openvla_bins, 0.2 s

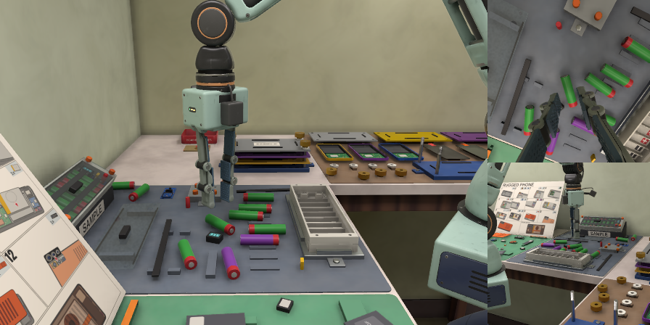R -46 52 677, 0 95 30, 73 -20 65, 30. Base. Camera 1146, 0 -95 -30

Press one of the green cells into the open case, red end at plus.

128 140 131 128 128 128 56 128 128 128
